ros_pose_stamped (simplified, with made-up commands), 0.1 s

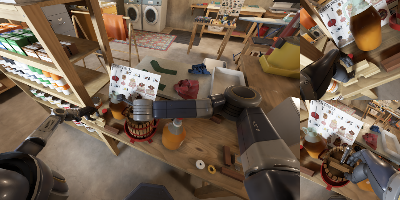R 447 96 996, 1 28 -96, 95 -29 -8, 28, tips 15 25 124, 23 68 125, 6 69 125, -10 40 66, -22 39 60. L 529 456 802, 10 -24 -97, -95 25 -17, 18, tips 15 -29 124, 24 -63 126, 6 -63 125, -10 -40 66, -22 -39 60. Base. Camera 113 11 1493, 67 8 -74, 12 -99 0
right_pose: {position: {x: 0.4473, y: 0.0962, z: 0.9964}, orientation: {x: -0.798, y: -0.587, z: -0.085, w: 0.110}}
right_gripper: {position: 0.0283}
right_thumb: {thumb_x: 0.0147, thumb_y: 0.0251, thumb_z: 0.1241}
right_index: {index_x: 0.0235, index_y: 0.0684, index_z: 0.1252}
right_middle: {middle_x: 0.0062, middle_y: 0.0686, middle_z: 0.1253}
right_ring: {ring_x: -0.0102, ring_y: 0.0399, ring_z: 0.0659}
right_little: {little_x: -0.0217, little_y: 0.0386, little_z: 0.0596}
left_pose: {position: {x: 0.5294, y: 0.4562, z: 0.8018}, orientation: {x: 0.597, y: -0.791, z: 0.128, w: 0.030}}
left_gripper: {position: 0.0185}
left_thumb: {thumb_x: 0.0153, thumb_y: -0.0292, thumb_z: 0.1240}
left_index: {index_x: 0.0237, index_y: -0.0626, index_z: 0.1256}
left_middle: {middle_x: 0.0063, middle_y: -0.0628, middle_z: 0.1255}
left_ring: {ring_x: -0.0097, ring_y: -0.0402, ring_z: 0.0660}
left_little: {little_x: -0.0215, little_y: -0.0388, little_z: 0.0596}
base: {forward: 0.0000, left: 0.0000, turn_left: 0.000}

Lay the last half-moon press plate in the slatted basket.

right_pose: {position: {x: 0.4475, y: 0.0962, z: 0.9964}, orientation: {x: -0.798, y: -0.587, z: -0.085, w: 0.110}}
right_gripper: {position: 0.0278}
right_thumb: {thumb_x: 0.0149, thumb_y: 0.0252, thumb_z: 0.1242}
right_index: {index_x: 0.0234, index_y: 0.0678, index_z: 0.1252}
right_middle: {middle_x: 0.0062, middle_y: 0.0685, middle_z: 0.1254}
right_ring: {ring_x: -0.0102, ring_y: 0.0399, ring_z: 0.0658}
right_little: {little_x: -0.0214, little_y: 0.0386, little_z: 0.0598}
left_pose: {position: {x: 0.5295, y: 0.4560, z: 0.8015}, orientation: {x: 0.597, y: -0.791, z: 0.128, w: 0.030}}
left_gripper: {position: 0.0017}
left_thumb: {thumb_x: 0.0157, thumb_y: -0.0414, thumb_z: 0.1207}
left_index: {index_x: 0.0232, index_y: -0.0607, index_z: 0.1236}
left_middle: {middle_x: 0.0063, middle_y: -0.0603, middle_z: 0.1230}
left_ring: {ring_x: -0.0097, ring_y: -0.0402, ring_z: 0.0640}
left_little: {little_x: -0.0210, little_y: -0.0388, little_z: 0.0581}
base: {forward: 0.0001, left: 0.0000, turn_left: 0.000}
